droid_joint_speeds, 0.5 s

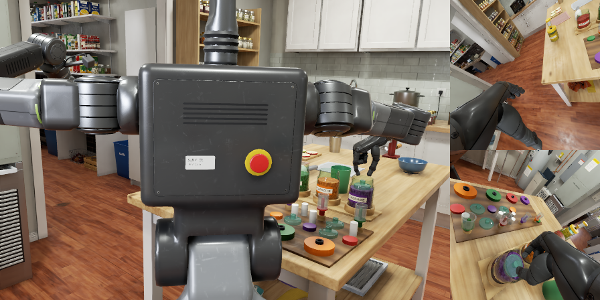R joints 69 63 -61 38 112 -97 -102, 436 -562 149, 1 -1 -100, 23 97 -1, 11, tips 15 28 125, 15 64 126, 6 43 65, -10 41 58, -22 40 53. L joints 86 84 -65 116 87 -74 19, 410 362 321, 0 0 -100, -97 25 0, 96, tips 15 12 123, 21 -106 124, 4 -106 125, -13 -107 122, -28 -104 102. Torso joints 386. Base. Camera -704 87 480, 97 -14 -21, -14 -99 3

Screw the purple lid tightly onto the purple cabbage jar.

[0.05, 0.02, 0.02, 0.03, -0.03, -0.05, 0.05, 0.89, 0.000, 0.002, 0.000, 0.000, 0.000, 0.000, 0.000, 0.000, 0.013, 0.000, -0.002, 0.012, 0.001, -0.001, 0.008, 0.00, 0.00, 0.00, 0.00, 0.00, 0.00, 0.00, 0.00, 0.000, 0.000, 0.000, 0.000, 0.000, 0.000, 0.000, 0.000, 0.000, 0.000, 0.000, 0.000, 0.000, 0.000, 0.000, 0.000, 0.000, 0.000, 0.000]
